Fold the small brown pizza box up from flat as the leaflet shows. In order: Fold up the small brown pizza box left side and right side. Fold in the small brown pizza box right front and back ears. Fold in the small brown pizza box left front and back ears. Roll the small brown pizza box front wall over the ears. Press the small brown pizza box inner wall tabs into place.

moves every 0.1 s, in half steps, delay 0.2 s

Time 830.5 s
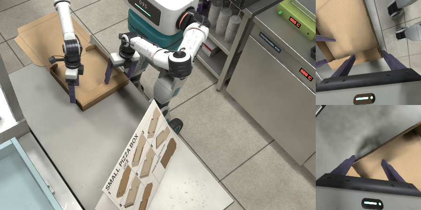C557 R441885507499598481501519598104e424799590 L489879525486599493587515546105e547786480

L486526478512480480500e479518504
L490526476511474486500
L492518475504470495500
L493510472497468504500
L492506475492472506500
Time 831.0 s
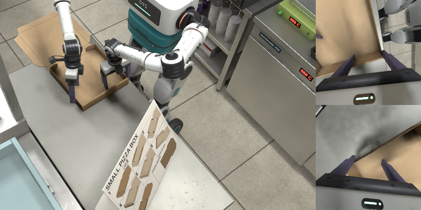C557 R441885507499598481501519598104e424799590 L489882524508600506582490556106e542790480

L495506473491474505500
L501514479497480499500
L507522483504488494507
R506526508497492499500 L513530491505492488500
R505526506497496499500 L519534497503496489500
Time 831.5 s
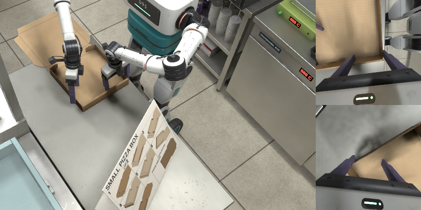C557 R441885506500598481501519598104e425799589 L489883523506600508573491567106e545790479

R504526507 L516526496499498494500
hold
hold
hold
hold
